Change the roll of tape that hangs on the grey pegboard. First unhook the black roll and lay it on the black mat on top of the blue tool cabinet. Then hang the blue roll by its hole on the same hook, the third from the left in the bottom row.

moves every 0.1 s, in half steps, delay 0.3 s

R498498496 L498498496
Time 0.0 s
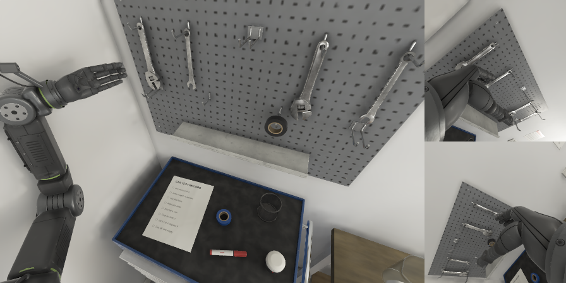C546 R574553274441488580574531559081t513490603i518589604m503590605r489590602l476588586e584616186 L437553357598487487486492401080t513510603i518411604m503410605r489410602l476412586e385630316

hold
Li501500500r500509501l500502501
Lm501500500r500536496l502520506
Li502500500m502500500r502554473l505545497
Lr502546457l506552474
Lr502522461l504535460
Lr501504479
Ll500501486
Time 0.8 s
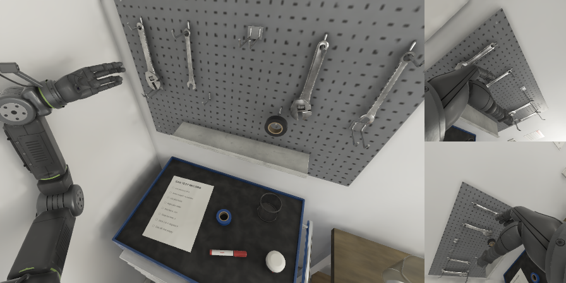C546 R574553274441488580574531559081t513490603i518589604m503590605r489590602l476588586e584616186 L437553357598487487486492401080t513510603i519411604m504410605r489445598l478433591e385630316

Lr500500498l501500498
L512502494507502501500r500499497l500499498e496504497
L535506489516506505500r500500498l501500499e486500494
L569512480530512509500r500500498l500500499e491502496
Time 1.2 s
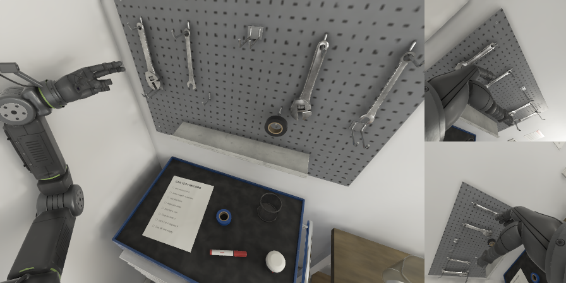C546 R574553274441488580574531559081t513490603i518589604m503590605r489590602l476588586e584616186 L437553357598487487486492401080t513511603i520411604m505411605r492467559l482468552e385630316

L597518474542516512500l500500499e515510503
R499500498 L619522469553518515500r500500499
L634526466559518519500
L637526464562516519500
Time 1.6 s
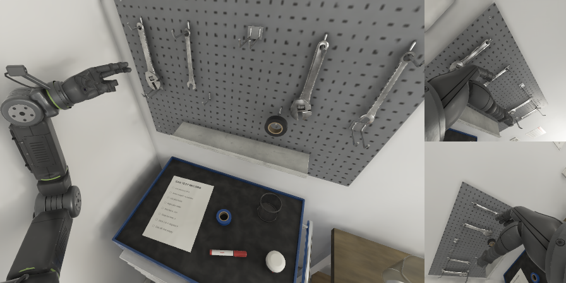C546 R574553274441488580574531559081t513490603i518589604m503590605r489590602l476588586e584616186 L443554355598491483483500401080t513511603i520411604m505411605r492467557l482468551e384630316

L633526464565514520500
L626526465566512522500
L619526469564508523500
L614528472565504525500
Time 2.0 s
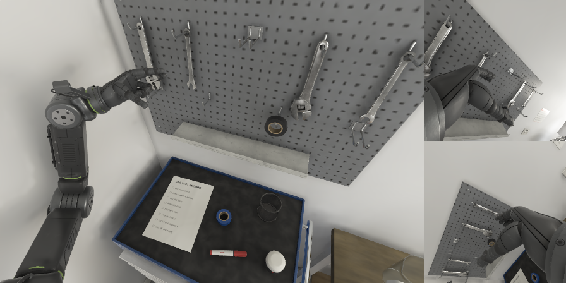C546 R574553274441488580574531559081t513490603i518589604m503590605r489590602l476588586e584616186 L466559350596510473471531409080t513511603i520411604m505411605r492467556l482467550e394632319

L608528477563502526500
L601528481562502528500
L594528485563500530500
L585530490561500531500
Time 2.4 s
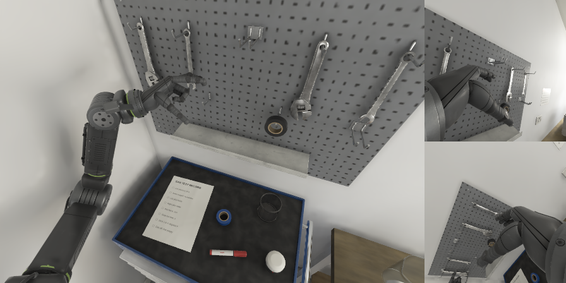C546 R575553274441488580574531559081t513490603i518589604m503590605r489590602l476588586e584616186 L488565345591534476459559430080t513511603i520411604m505411605r492467556l482467550e406630321

L579530495561500531500
L571530501561502534500
L564530505559502535500
L556532512559506535500
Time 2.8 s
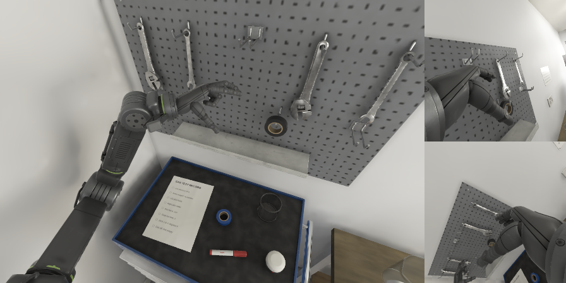C546 R575553274441488580574531559081t513490603i518589604m503590605r489590602l476588586e584616186 L506571342582556493446572457080t513511603i520411604m505411605r492467556l482467550e415624323

L551532516559508535500
L545532522561512534500
L541532526560516532500
L534530527557520527500
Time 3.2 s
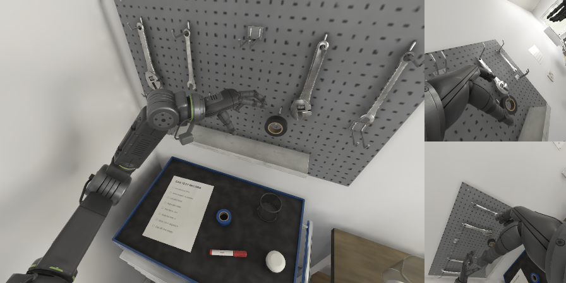C546 R575553274441488580574531559081t513490603i518589604m503590605r489590602l476588586e584616186 L519578344569571515430570485080t513511603i520411604m505411605r492467556l482467550e423617323

L531528529553522524500
L520522521541518517500
L508510511
hold
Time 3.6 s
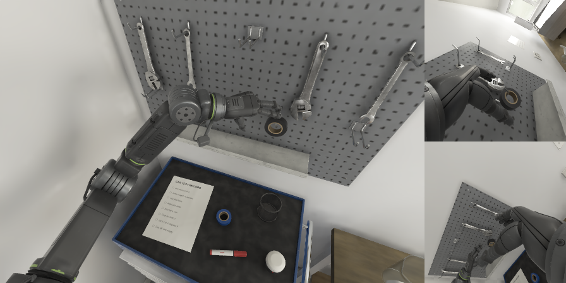C546 R575553274441488580574531559081t513490603i518589604m503590605r489590602l476588586e584616186 L527584349556574536418555516080t513511603i520411604m505411605r492467556l482467550e429611322

L495500498502500499500
hold
hold
L497498499
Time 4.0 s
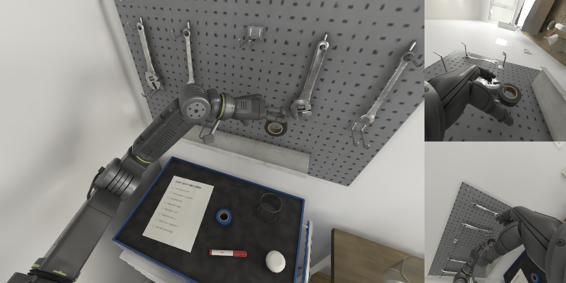C546 R575553274441488580574531559081t513490603i518589604m503590605r489590602l476588586e584616186 L530587353554571545416544531080t513511603i520411604m505411605r492467556l482467550e432610322

hold
L501500497i500502501
L512506498t500494502i500504502m500503501r500500499l500500499
L525516500t500497501i500505501m500503500l501500500
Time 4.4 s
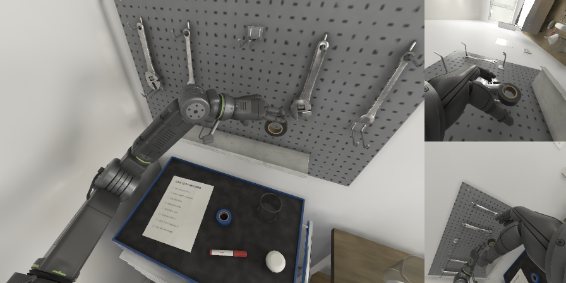C546 R575553274441488580574531559081t513490603i518589604m503590605r489590602l476588586e584616186 L530587353554571545416544531080t513511603i520411604m505411605r492467556l482467550e432610322

L539528505t500495501i500504500m500505500
L544536511i500502500
L537534515t500497501m500501500
L524528515t500490501i500505501m500504500r500499499l500500499
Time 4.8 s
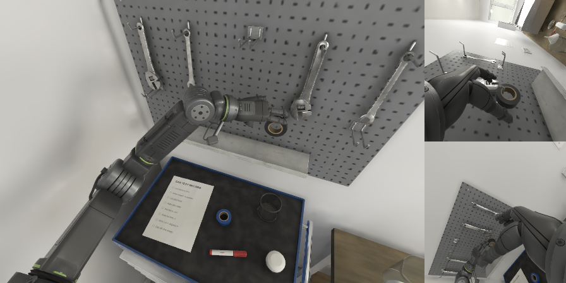C546 R574553274441488580574531559081t513490603i518589604m503590605r489590602l476588586e584616186 L533589353554571545416544531080t513507604i520416606m505413606r492467555l482467550e434610321

L509516509t500499500i500501500m500501500r500500501l499500500
Lt500501499i500499500m500501500r500500501
Lr500500501
Lt500499500i500502500m500503500
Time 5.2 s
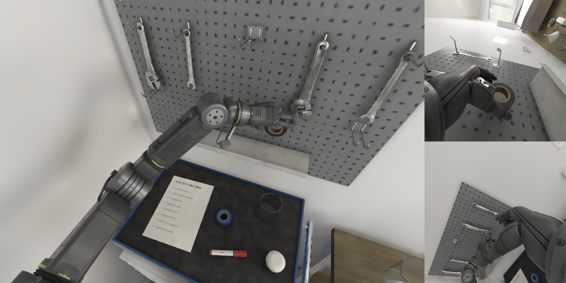C546 R575553274441488580574532559081t513490603i518589604m503590605r489590602l476588586e584616186 L540595356554571545416544531070t513501606i520419606m505417605r492466555l483467550e439612320

Lt500492500i500509500m500509500l501500500
Lt500488500i500511500m500512500
Li500509500m500510500
Lt500497500i500499500m500501500r500500499
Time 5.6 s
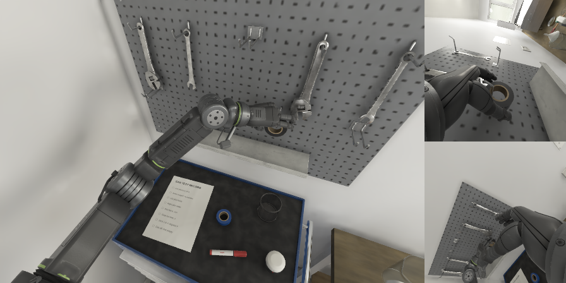C546 R574553274441488580574531559081t513490603i518589604m503590605r489590602l476588586e584616186 L540595356554571545416544531071t513503605i520419606m505418605r492466556l482467550e440612319

Lt500490500i500502500m500504499r500500498l500500498
Lt501482500i499505500m500507499r500500497
Li499507500
L495494496t500482499i499509500m500511499r500500498l501500498
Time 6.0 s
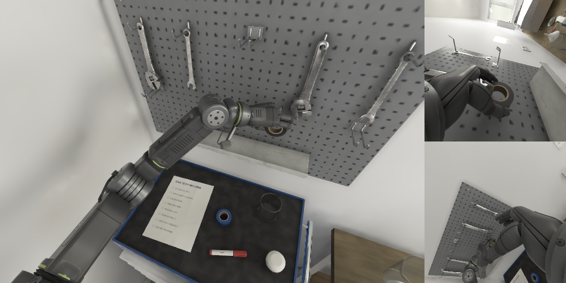C546 R575553274441488580574531559081t513490603i518589604m503590605r489590602l476588586e584616186 L541595356554571545416544531058t513496605i520426606m505425606r492466555l482467550e440612319

L495476491r500500498
L491462482t500483498r500500498l501499498
L484462470r500500498l500500498
L478472457
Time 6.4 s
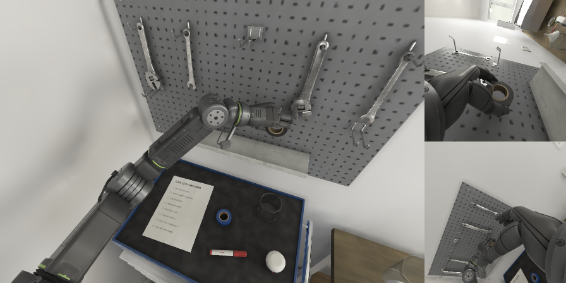C546 R575553274441488580574531559081t513490603i518589604m503590605r489590602l476588586e584616186 L540595356554571545416544531056t513494605i519426606m505425605r492466553l483467547e440612319

L474486446497500499500t500482498r500500498l500500498
L472498438491500500500
L472512433479504502500
L475528434466506504500r500499498l500499499
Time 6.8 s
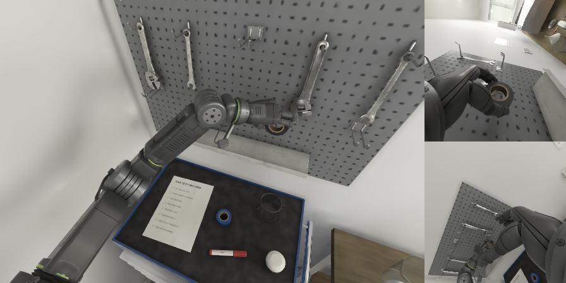C546 R575553274441488580574531559081t513490603i518589604m503590605r489590602l476588586e584616186 L539590352554571545416544531055t513494605i519427606m505426605r492466551l483467545e438610320

L477550440457506504500e481538503
L483568446454506506500e482548500
L487588453453508509500e483556498
L490602460454508511500r499499499l500499499e487564493
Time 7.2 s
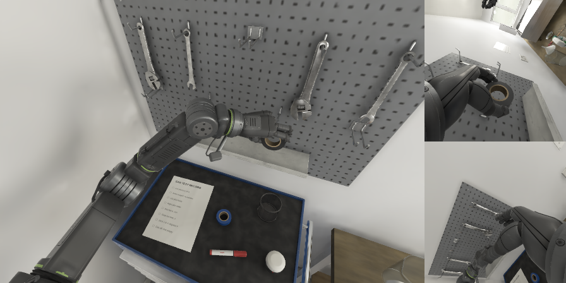C546 R575553274441488580574531559081t513490603i518589604m503590605r489590602l476588586e584616186 L534593339554577534416547526055t513494605i519427606m505426605r492466548l482466544e434614321

L491614466455506512500
L493622470455504512500
L493626474457502513500
L493630479457500513500
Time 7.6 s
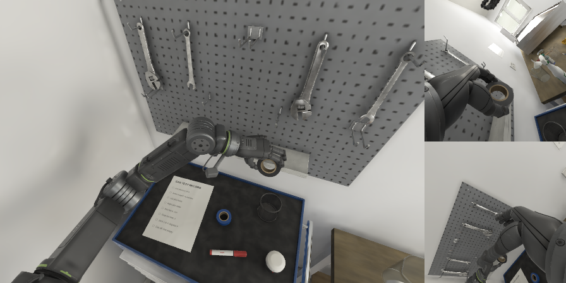C546 R575553274441488580574531559081t513490603i518589604m503590605r489590602l476588586e584616186 L532609330551586508414549516055t513494605i519427606m505426605r492465547l482465543e431623321

L493630481458498515500
L492630484458498515500
L491630487457496518500
L490628489457494518500
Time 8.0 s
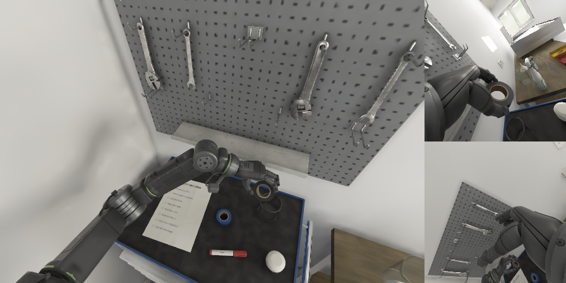C546 R575553274441488580574531559081t513490603i518589604m503590605r489590602l476588586e584616186 L531632325543589484411544503055t513494605i519427606m505426605r491465547l482465543e428637318

L491626491458492520500
L489620492460492519500
L489616492460492519500
L488610495461492520500
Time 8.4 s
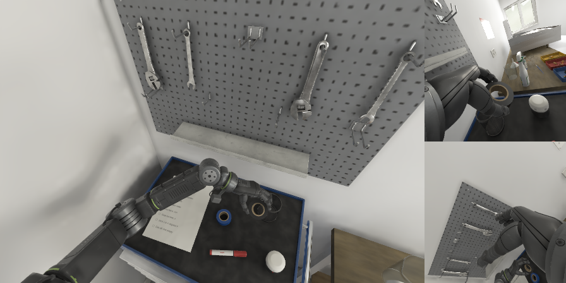C546 R575553274441488580574531559081t513490603i518589604m503590605r489590602l476588586e584616186 L530656322535585461406534490055t513494605i519427606m505426605r491465547l482465543e427648313

L489606497462492522500
L492598497464492521500
L495584498467492519500
L496566500473494518500
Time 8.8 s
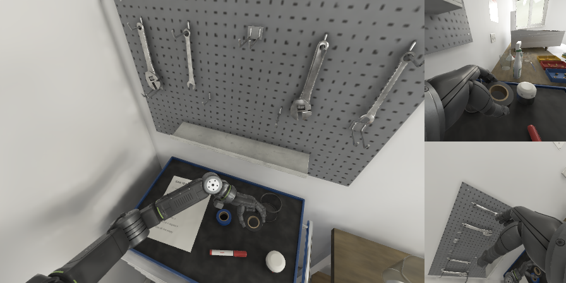C546 R575553274441488580574531559081t513490603i518589604m503590605r489590602l476588586e584616186 L528677320527576442404518479055t513494605i519427606m505426605r491465547l482465543e429656307

L497538499
L497516499494498505500
hold
L496498500
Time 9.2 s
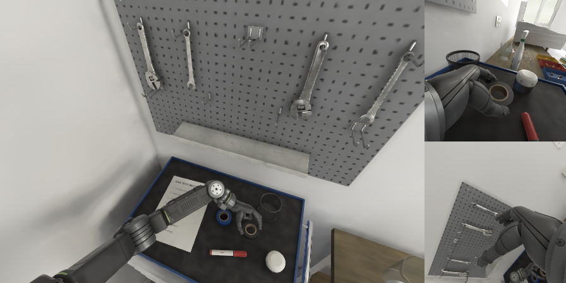C546 R575553274441488580574531559081t513490603i518589604m503590605r489590602l476588586e584616186 L528692320521566428404501473055t513494605i519427606m505426605r491465547l482465543e434658304

hold
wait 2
L496496497t502482499r500499500
L495496498
hold
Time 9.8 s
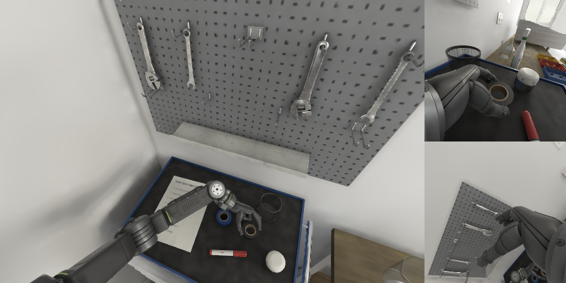C546 R575553274441488580574531559081t513490603i518589604m503590605r489590602l476588586e584616186 L528693320521565427404500472055t513494605i519427606m505426605r491465547l482465543e436658304

hold
hold
L496514497
L496530497
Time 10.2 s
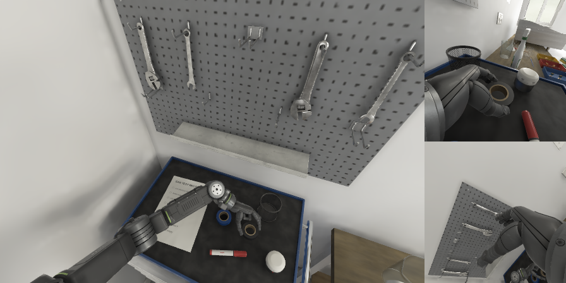C546 R575553274441488580574531559081t513490603i518589604m503590605r489590602l476588586e584616186 L527692320521566427404500472055t514494605i519427606m505426605r491464547l482465543e435658304

L496540497
L497536499t500486499i500506500m500507499
L499524498t500495500i500502500m500503500
Lt500501500i500499500m500499500
Lt500501500i500499500m500499500
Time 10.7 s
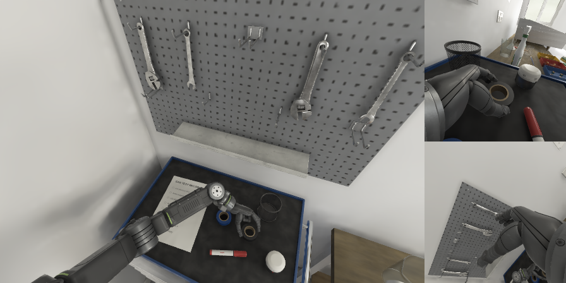C546 R575553274441488580574531559081t513490603i518589604m503590605r489590602l476588586e584616186 L527697320521565427404500472055t514494605i519427606m505426605r491464547l482465543e437658302

L496498497t500502500i500498500m500498500
Lt500502500i500497500m500498500
Lt500506500i500494500m500494500r500501501l500501501
Lt500507500i500493500m500493500
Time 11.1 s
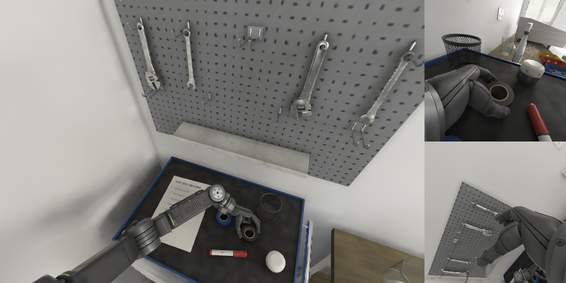C546 R575553274441488580574531559081t513490603i518589604m503590605r489590602l476588586e584616186 L528700320521565427404500472059t513496605i520425606m505425605r491464547l482465543e438659302

Lr500502505l500501503
Lr500501504
Lt499501500l501501505
Lr500500502
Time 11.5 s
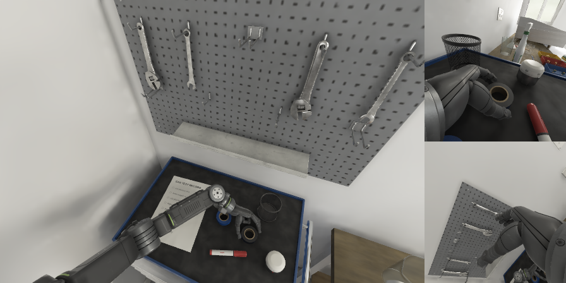C546 R575553274441488580574531559081t513490603i518589604m503590605r489590602l476588586e584616186 L527700320521566427404500472070t513502605i520419606m505419606r492465548l482466543e438659302

Ll500500503
Lr500500502l500500501
Ll500500501
Lr500500502
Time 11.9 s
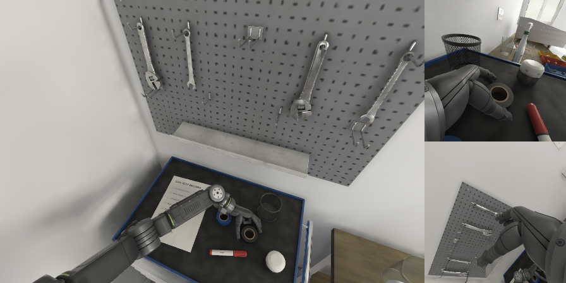C546 R575553274441488580574531559081t513490603i518589604m503590605r489590602l476588586e584616186 L527700320521566427404500472075t513505605i520417606m505417606r492466552l482467548e438659302

L497494499t500503500i500496500m500496500
L496476497t500504499i500496499l500500501e492492511
L494454501r500500501e479490516
L482430509499494498500
L467416519499488498500
L445426538498484496500
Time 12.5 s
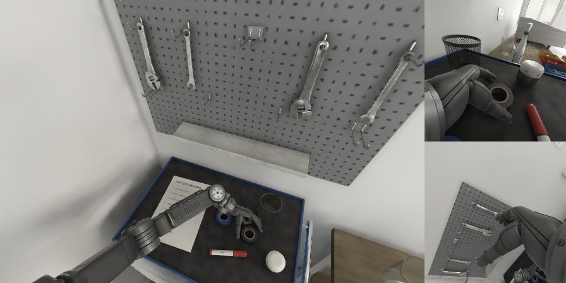C546 R575553274441488580574531559081t513490603i518589604m503590605r489590602l476588586e584616186 L527700320521565427404500472079t512506604i520415605m505415606r492466555l482467549e438658302

L424448553498482496500
L410480565498480496500
L406504570499482498500
L411526567500482500500
